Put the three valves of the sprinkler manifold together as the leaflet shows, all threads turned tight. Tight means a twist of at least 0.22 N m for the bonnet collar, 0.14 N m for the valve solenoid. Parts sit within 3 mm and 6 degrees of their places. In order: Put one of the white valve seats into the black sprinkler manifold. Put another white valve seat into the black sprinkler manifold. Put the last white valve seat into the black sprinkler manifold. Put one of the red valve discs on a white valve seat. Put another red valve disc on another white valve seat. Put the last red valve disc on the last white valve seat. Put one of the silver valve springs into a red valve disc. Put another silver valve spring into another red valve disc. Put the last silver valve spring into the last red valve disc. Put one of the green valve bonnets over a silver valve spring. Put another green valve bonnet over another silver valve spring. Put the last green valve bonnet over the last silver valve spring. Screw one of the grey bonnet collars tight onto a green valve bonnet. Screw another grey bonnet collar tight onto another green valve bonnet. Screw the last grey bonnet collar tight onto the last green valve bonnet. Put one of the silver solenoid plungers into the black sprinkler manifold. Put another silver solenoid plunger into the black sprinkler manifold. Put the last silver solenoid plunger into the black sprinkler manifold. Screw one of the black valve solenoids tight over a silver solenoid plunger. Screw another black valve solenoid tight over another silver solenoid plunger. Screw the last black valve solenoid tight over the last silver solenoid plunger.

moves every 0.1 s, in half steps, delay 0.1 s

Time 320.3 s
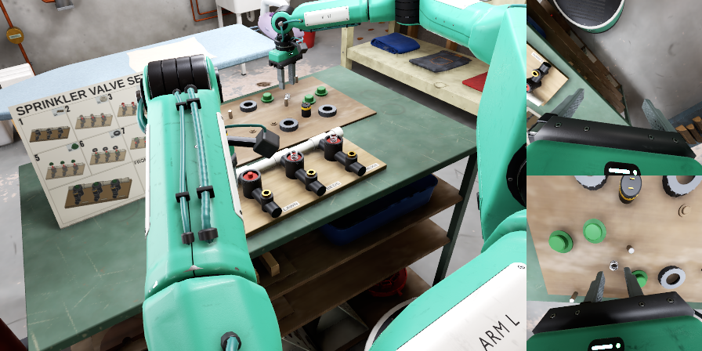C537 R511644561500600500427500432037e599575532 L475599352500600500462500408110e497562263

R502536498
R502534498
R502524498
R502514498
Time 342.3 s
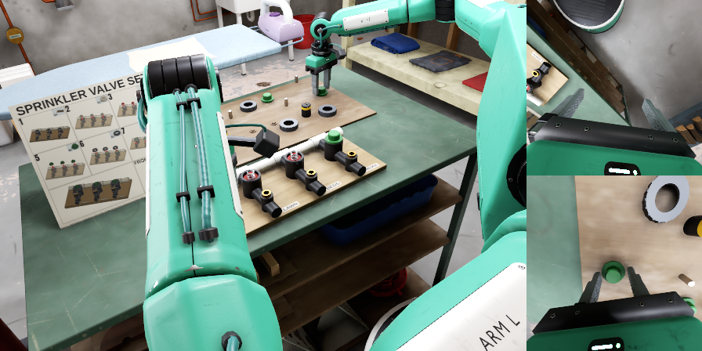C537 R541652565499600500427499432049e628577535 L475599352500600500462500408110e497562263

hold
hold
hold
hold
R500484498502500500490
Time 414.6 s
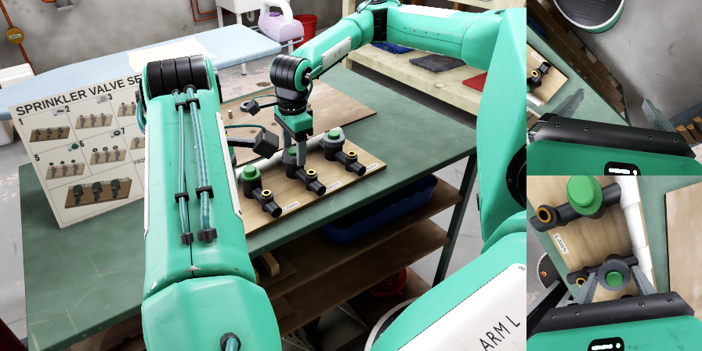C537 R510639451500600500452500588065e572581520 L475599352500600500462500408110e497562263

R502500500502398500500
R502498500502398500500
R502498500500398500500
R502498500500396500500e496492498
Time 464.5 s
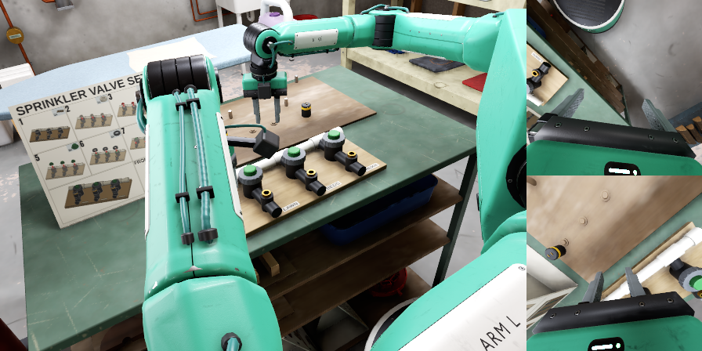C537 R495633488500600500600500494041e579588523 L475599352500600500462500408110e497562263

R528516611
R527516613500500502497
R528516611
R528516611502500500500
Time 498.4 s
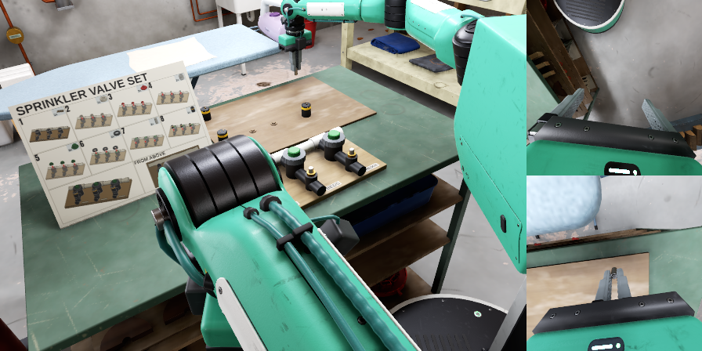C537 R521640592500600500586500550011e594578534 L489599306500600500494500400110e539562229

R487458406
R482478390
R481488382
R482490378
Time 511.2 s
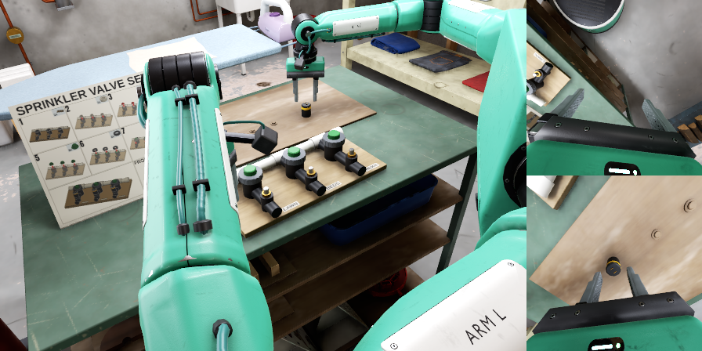C537 R524642531500600500400500509047e618584535 L475599354500600500460500408110e495562265

hold
hold
hold
R500502498
R502506498
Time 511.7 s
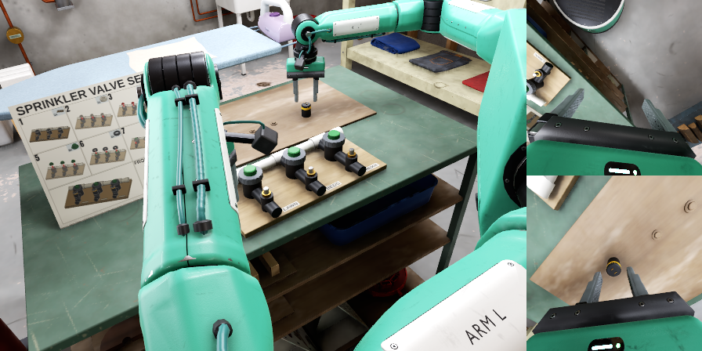C537 R524642530500600500400500509047e618584535 L475599354500600500460500408110e495562265

R502514498
R502522496
R502526496
R502524498
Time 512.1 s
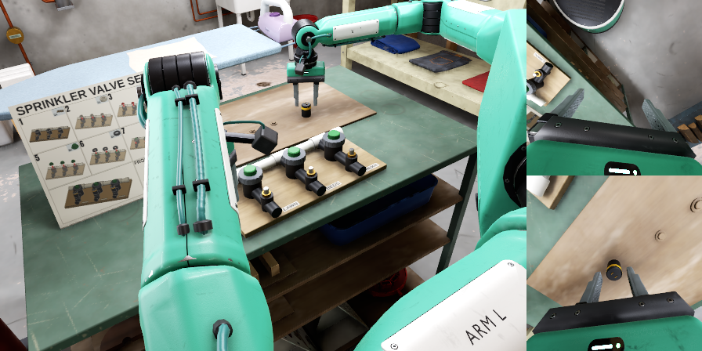C537 R525646530500600500400500509047e618585535 L475599354500600500460500408110e495562265

R502518498
R502510498
hold
hold
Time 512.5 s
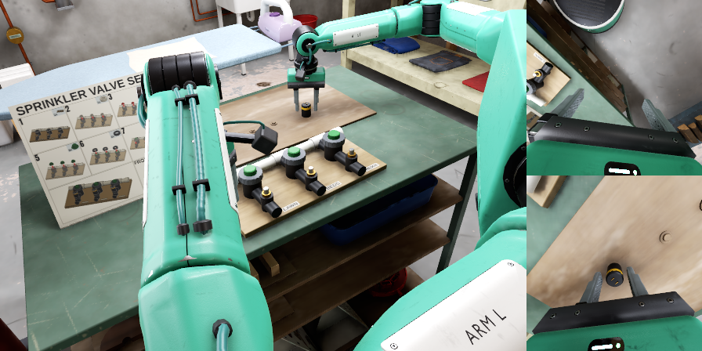C537 R525650530500600500400500509047e618586534 L475599354500600500460500408110e495562265

R502498498500500500475
hold
hold
hold
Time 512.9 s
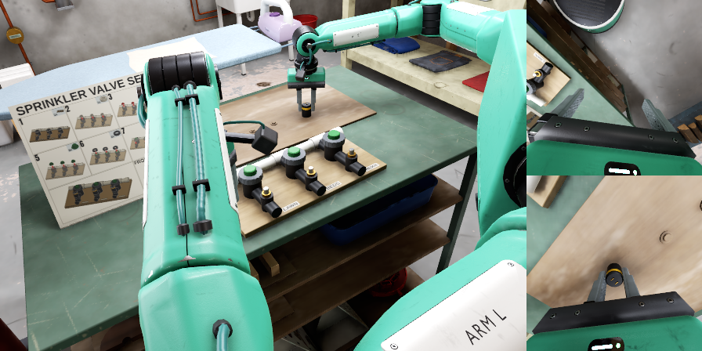C537 R525650530500600500400500509029e618586534 L475599354500600500460500408110e495562265

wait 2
R500486500500492500490
R502470498500480500500
R503446492500466500500
R506428482502450500500
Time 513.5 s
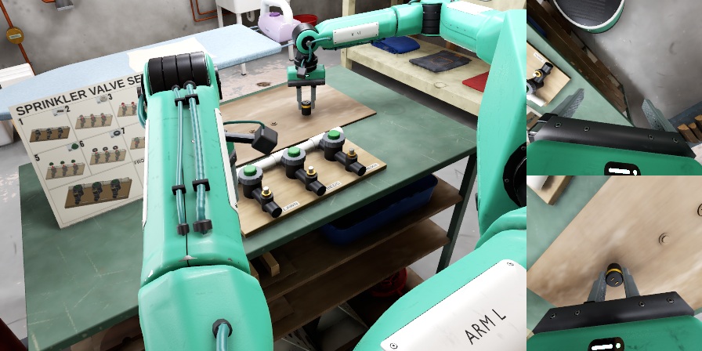C537 R525646530500600500400500498029e618584535 L475599354500600500460500408110e495562265

R511422465502438500500
R518430441500430500500e506474503
R524448418500428500500
R529464402500426498500
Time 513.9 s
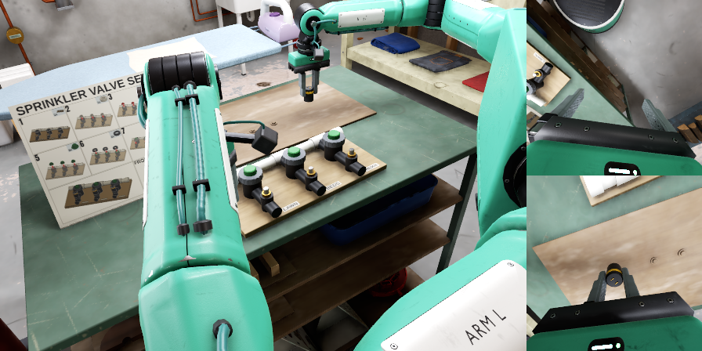C537 R527632522499600500409499458029e619580535 L475599354500600500460500408110e495562265

R532472393500426498500
R531476390500426500500
R531482388500426500500
R533488389500426498500
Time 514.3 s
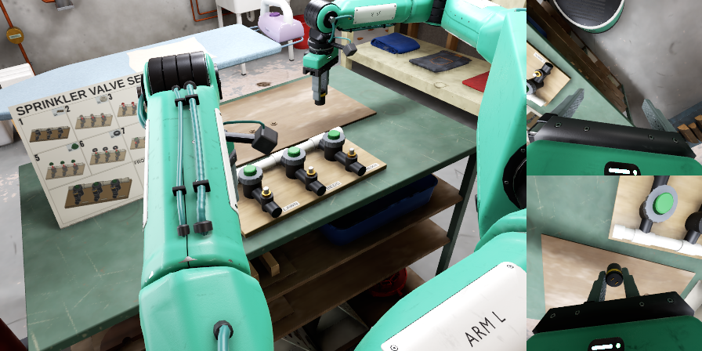C537 R534625497499600501452500412029e618579535 L475599354500600500460500408110e495563265

R533492387500426498500
R533496387498426498500
R533500389498426498500e443502491
R530506392500426500500e437500488
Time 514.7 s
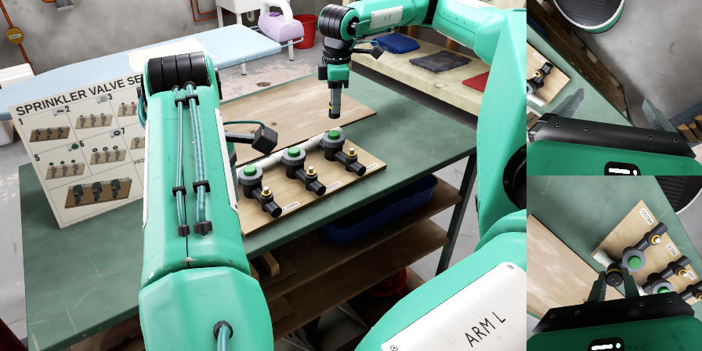C537 R541624473500600500507500400029e608579534 L475599354500600500460500408110e495562265

R527514406500434500500
R523522426500444500500
R515522453498460500500
R508518475498476500500
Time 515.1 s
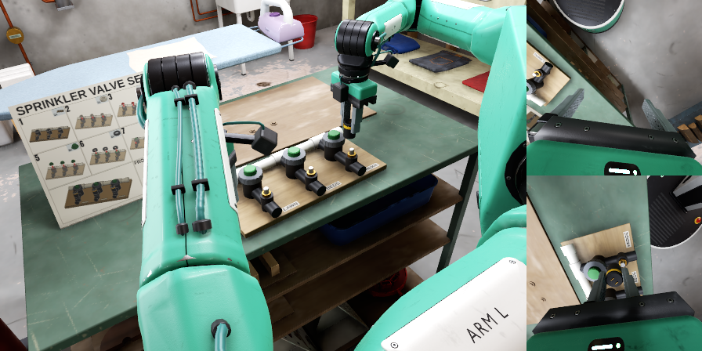C537 R546627454500600501552501415029e597581531 L475599354500600500460500408110e495561265

R505510490500490500500
hold
R502498498500500500500
hold
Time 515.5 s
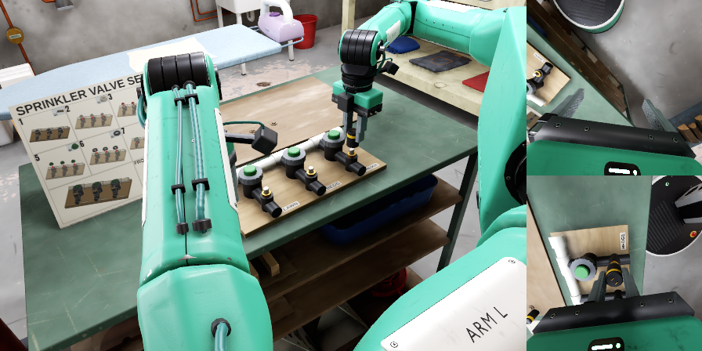C537 R546629452500600500558500418029e596582530 L475599354500600500460500408110e495561265

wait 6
R500502500
R500506500
R502508500
R502508500
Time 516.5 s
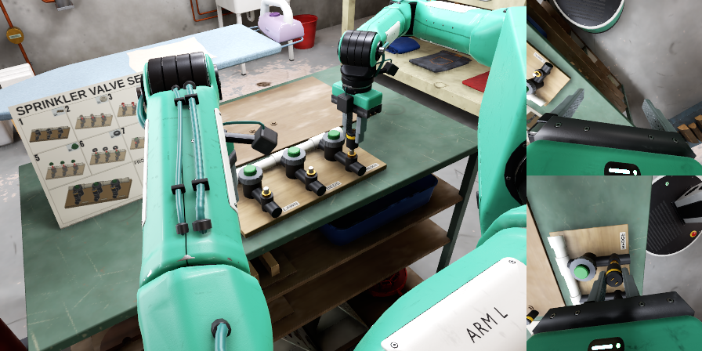C537 R546630452500600500558500418029e595583530 L475599354500600500460500408110e495561265

R502508500
R502508498
R502508498
R502508500
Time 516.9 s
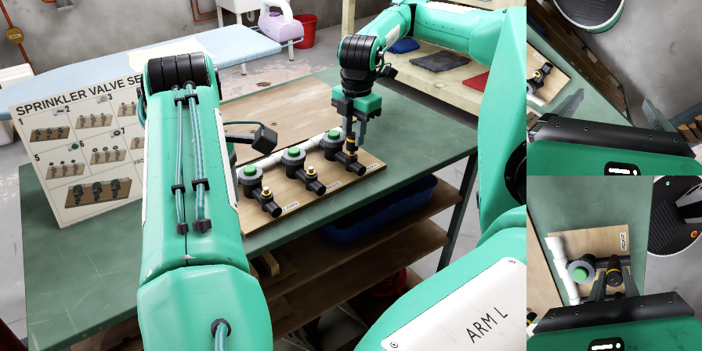C537 R546632452500600500558500418029e596584530 L475599354500600500460500408110e495561265

R502508500
R500508500
R500508500
R502508498
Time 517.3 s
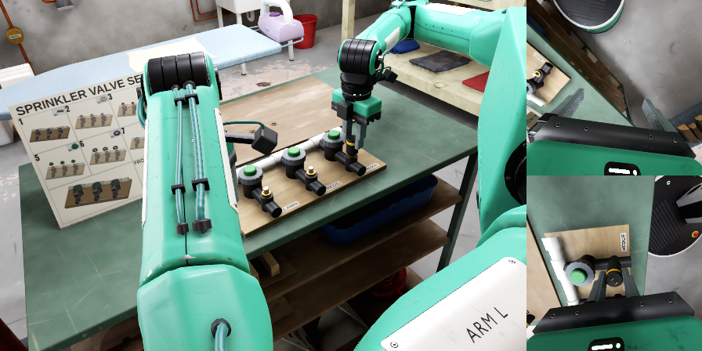C537 R546634452500600500558500418029e596585530 L475599354500600500460500408110e495561265

R502508498
R502506500
R502498500
hold
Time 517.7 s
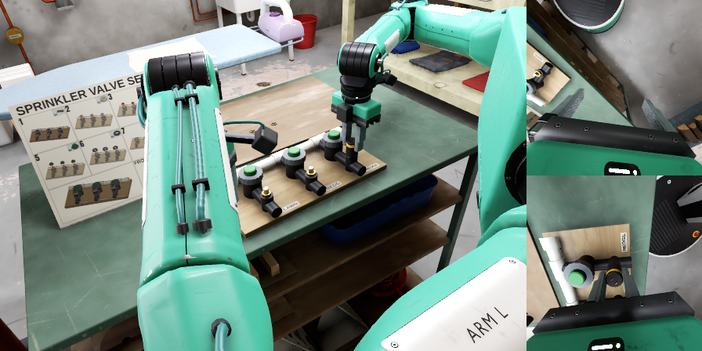C537 R546636452500600500558500418029e596586530 L475599354500600500460500408110e495561265

hold
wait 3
R504498500500522500500
R504500500500546500500
R504500500500572500500
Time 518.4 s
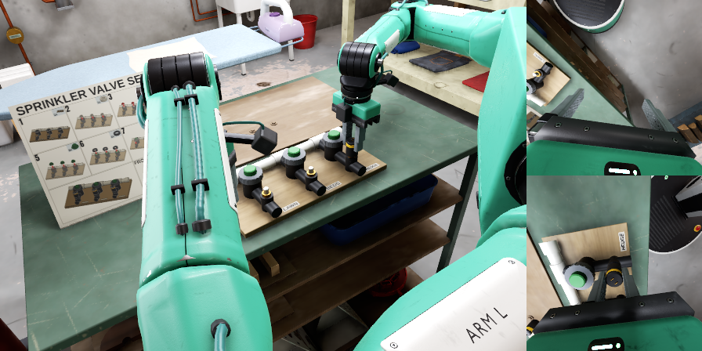C537 R546636452500600500548500412029e596586530 L475599354500600500460500408110e495561265

R504500500500592500500
R502500500498602500500
R502500500498604500500e500500500
R502500500498604500500
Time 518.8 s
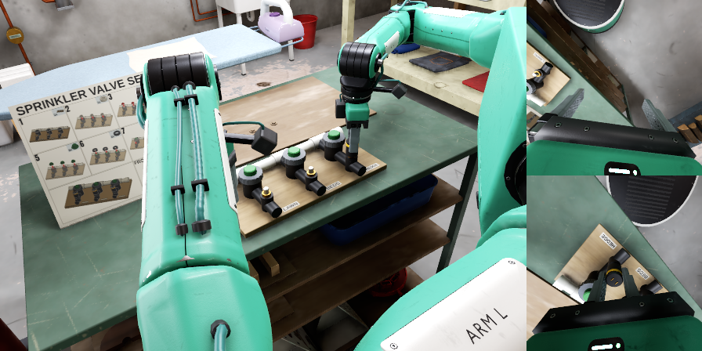C537 R546636452500600500481500402029e596588530 L475599354500600500460500408110e495561265

R502500500498604500500
R502500500498602502500
R502500500498602502500
R502500500498604502500
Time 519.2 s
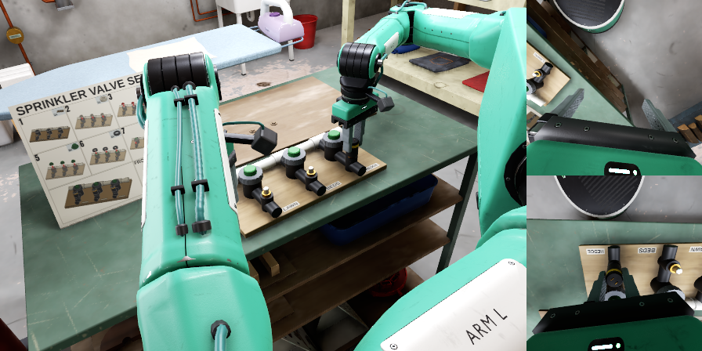C537 R546636452500600501417501444029e595588530 L475599354500600500460500408110e495562265

R502500500498604502500
R502500500498602502500e504502500
R502500500498602502500
R502500500498604502500
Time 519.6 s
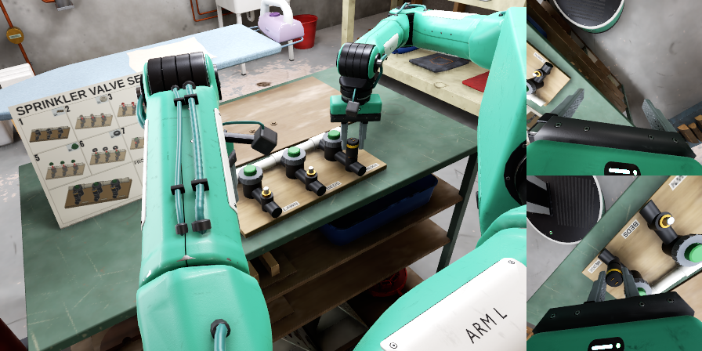C537 R546636452500600500404500528029e595590529 L475599354500600500460500408110e495561265

R502500500500604502500
R502500500500602502500
R502500502498602502500e506506501
R504500502500604500500
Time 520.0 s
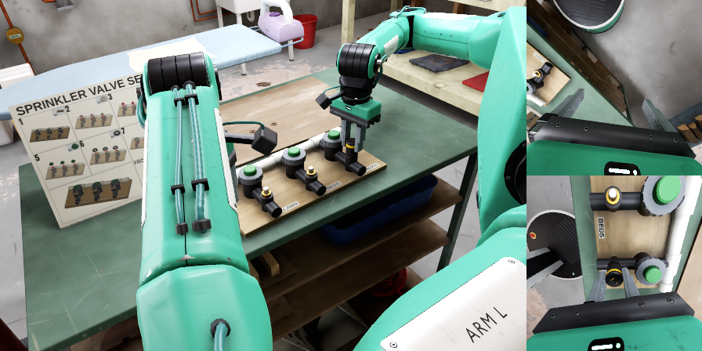C537 R546636452500600500444500583029e596592529 L475599354500600500460500408110e495561265

R504500502500604500500
R504500500498604500500e502504500
R504500500498602500500
R504500500498602500500
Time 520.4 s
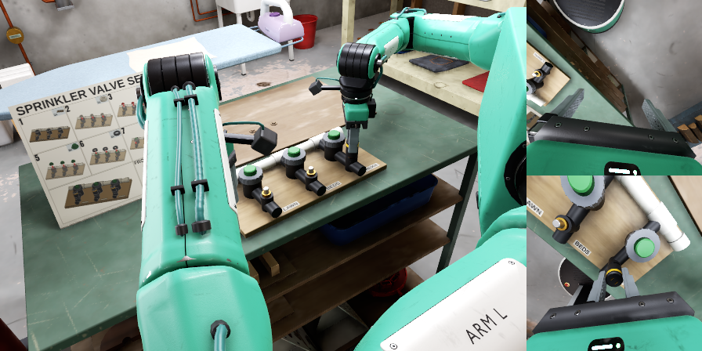C537 R546636452500600500519500598029e596592529 L475599354500600500460500408110e495561265

R504500500498604500500
R504500500498604500500
R504500500498602500500e504504500
R504500500498602502500
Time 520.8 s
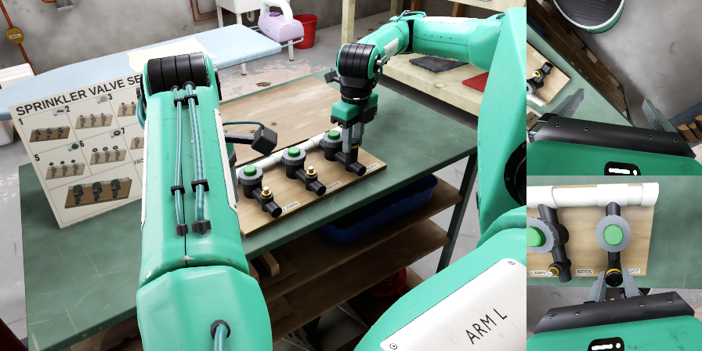C537 R546636452500600501588499548029e596594529 L475599354500600500460500408110e495561265

R504500500498598502500
R504500500498580502500
R504500500498558502510
R504500500498532500500
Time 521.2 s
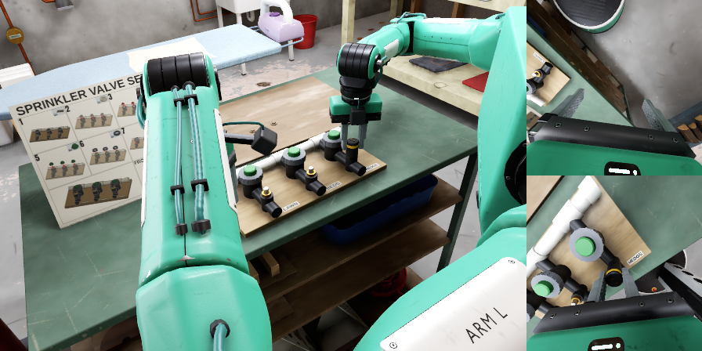C537 R546636452500600500600500493029e596596528 L475599354500600500460500408110e495561265

hold
R500498500
R500498500500496502500
R500498500500478502500
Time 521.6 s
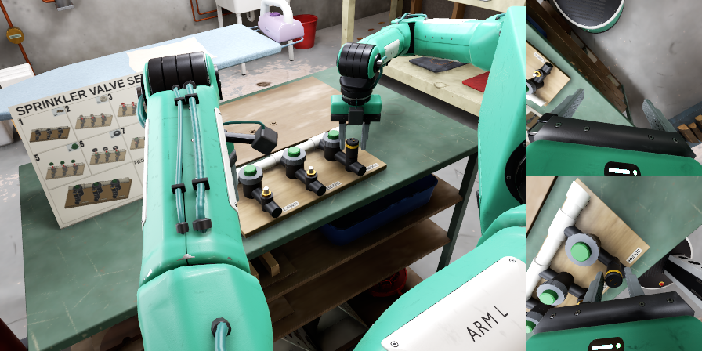C537 R546636452500600500599500485039e597596529 L475599354500600500460500408110e495561265

R502498500502454500500
R502498498502426500500e494488501
R500500498500406500500
R500498500500398500500
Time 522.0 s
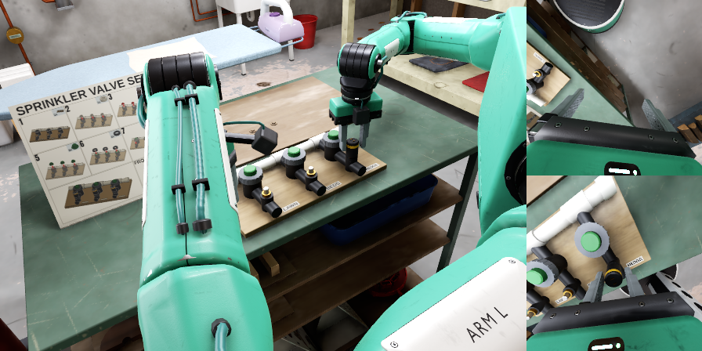C537 R546636452500600500596500527039e596595529 L475599354500600500460500408110e495561265

R502498500502396500500
R502498498502396500500
R502500498500396500500
R502500500500396500500e502490502
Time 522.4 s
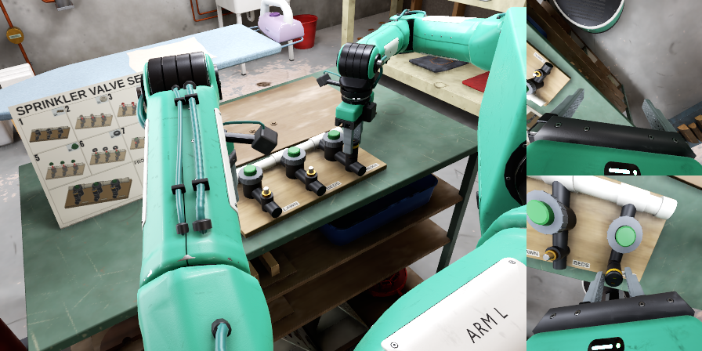C537 R546636452500600500539500592039e596594529 L475599354500600500460500408110e495561265

R502498500500396502500
R502498498500396502500
R502498498500396500500
R502498500502396500500
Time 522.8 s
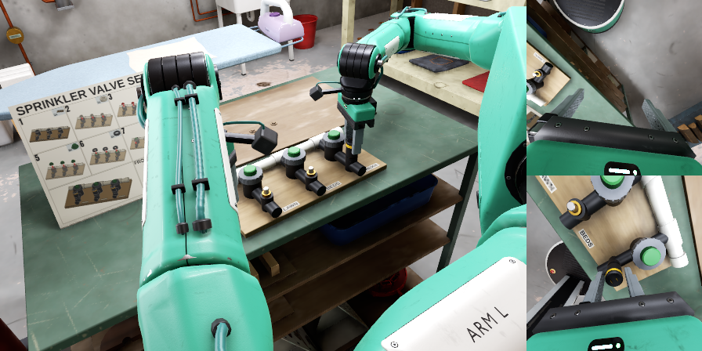C537 R546636452500600500471500596039e596592529 L475599354500600500460500408110e495561265

R502498500502396500500e498490502
R502498500500396500500
R502498500500396500500
R502500500500396500500
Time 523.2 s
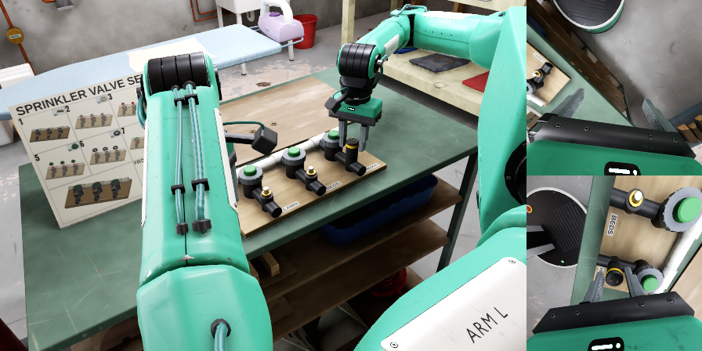C537 R546636452500600500412500547039e596591529 L475599354500600500460500408110e495561265

R502500500502396500500e498490502
R502498500502396500500
R502498498500394500500
R502498500500396500500
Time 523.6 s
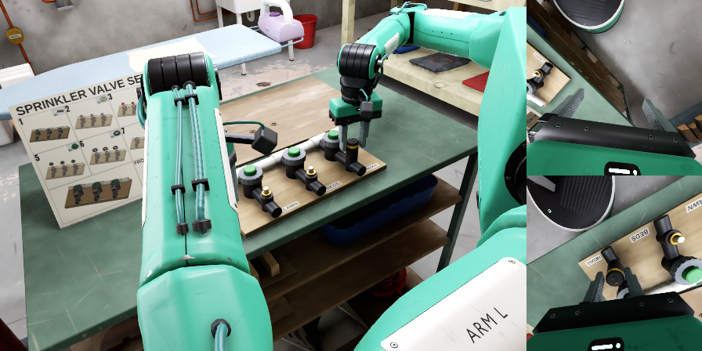C537 R546636452500600500405500469039e596589530 L475599354500600500460500408110e495561265

R502498500500396500500
R502498500500396500500e500488502
R500500500502400500500
R500500500502418500500
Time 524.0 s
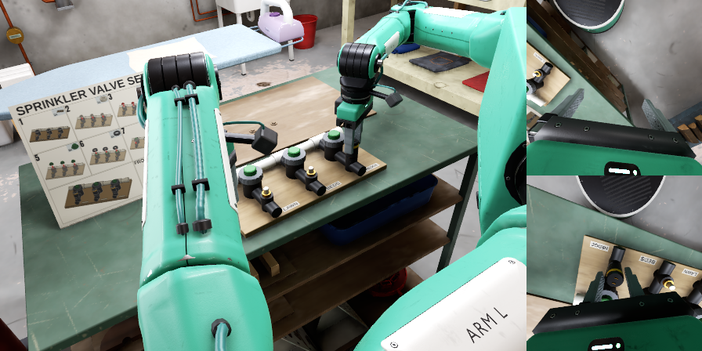C537 R546636452500600500455500411039e596588530 L475599354500600500460500408110e495561265

R502498498500440500500
R502498500500468500500
R502498500
hold
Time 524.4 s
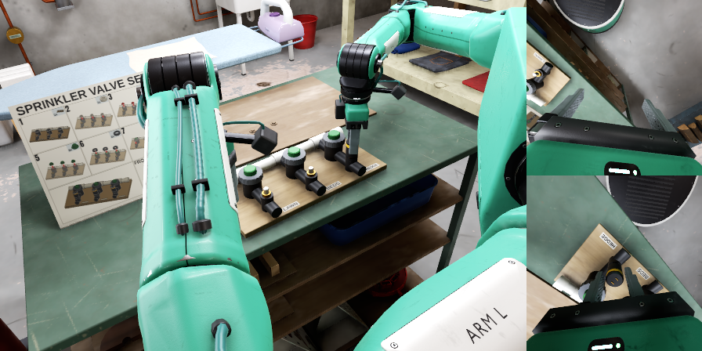C537 R546636452500600500491500400039e596587530 L475599354500600500460500408110e495562265

R502498498500500500482
hold
hold
hold
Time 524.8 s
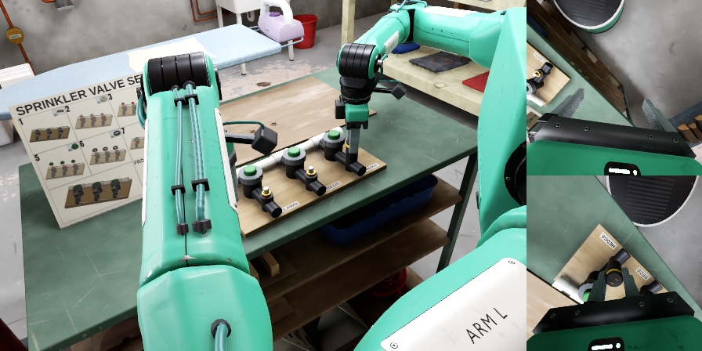C537 R546636452500600500491500400029e596587530 L475599354500600500460500408110e495562265

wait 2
R502500500500524502500
R502500500498548502500
R502500500498574500500
R502500500498594500500
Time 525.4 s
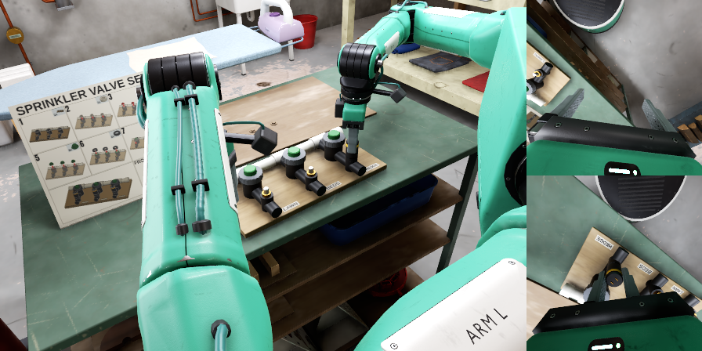C537 R546636452500600500466500406029e596587530 L475599354500600500460500408110e495562265

R502500500498602500500e502502500
R502500502498604500500
R502500502498604502500
R502500502498606502500
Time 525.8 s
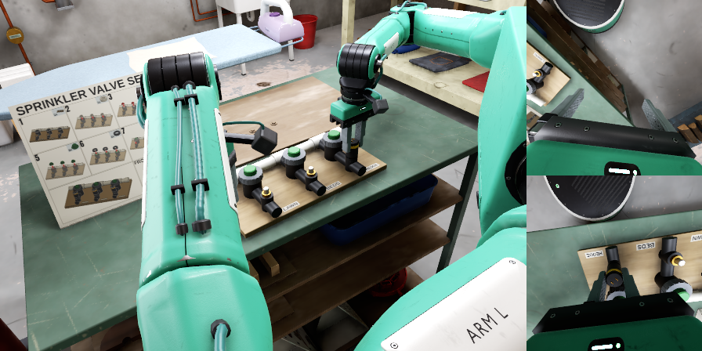C537 R546636452500600500410500456029e596588530 L475599354500600500460500408110e495561265

R502500502500606502500
R502500502500604500500
R502500502500604500500e502504502
R504500502500604502500
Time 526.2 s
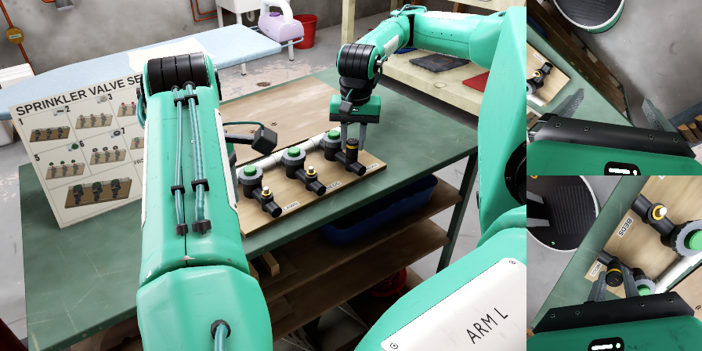C537 R546636452500600500406500534029e596591529 L475599354500600500460500408110e495561265

R504500502500604500500
R504500502498604500500
R504500502498606500500e502504498
R504500500498606500500
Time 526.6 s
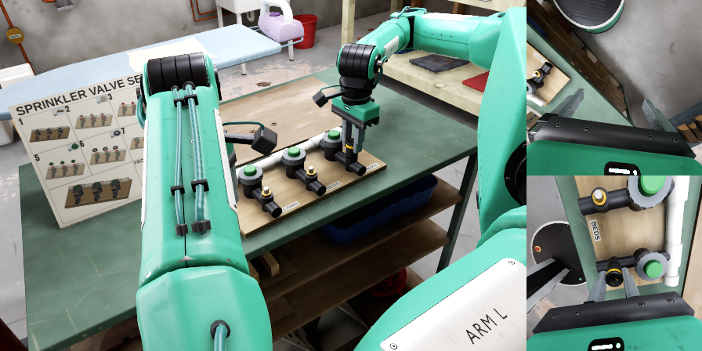C537 R546636452500600500458500591029e596592529 L475599354500600500460500408110e495561265

R504500500498604500500
R504500500498604500500
R504500500498604500500
R504500500498604500500e502504500
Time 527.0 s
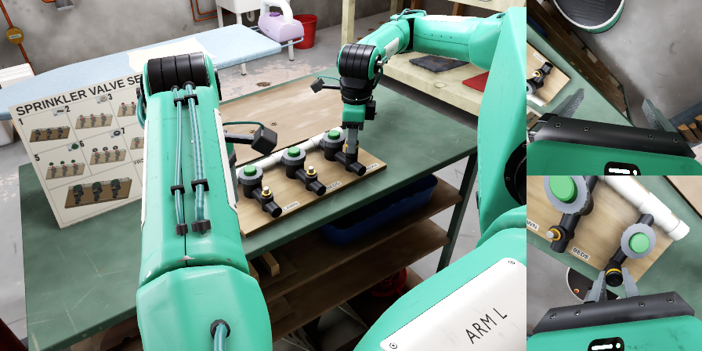C537 R546637452500600500536500593029e596593529 L475599354500600500460500408110e495561265

R504500500498604500500
R504500500498604500500
R504500500498604500500
R504500500498602500500
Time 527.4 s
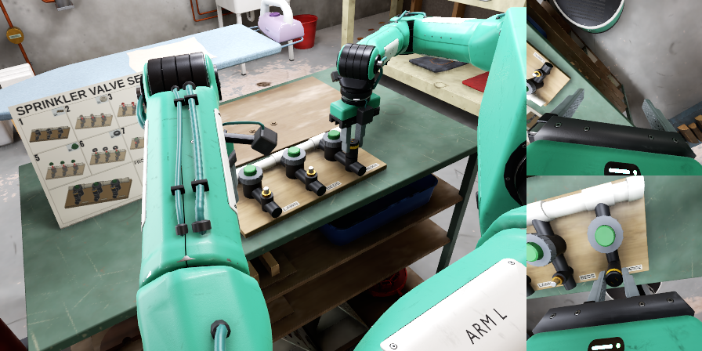C537 R546637452500600501592500540029e596595529 L475599354500600500460500408110e495562265

R504500500498582502500e504500500
R502500500498558502510
R502500500498532500500
hold
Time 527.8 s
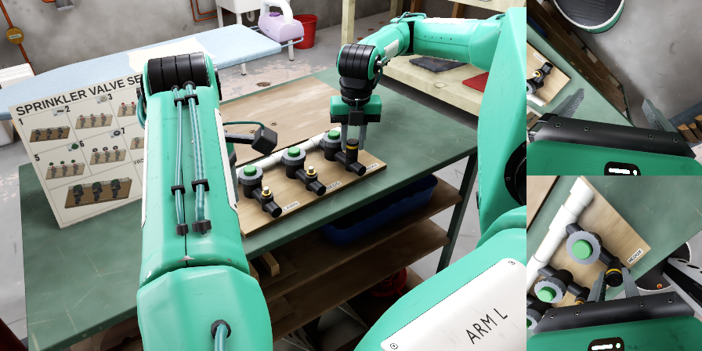C537 R546637452500600500599500485039e596596529 L475599354500600500460500408110e495562265

R502498498
R502498498500496502500
R502498500500478502500
R502498500502454500500
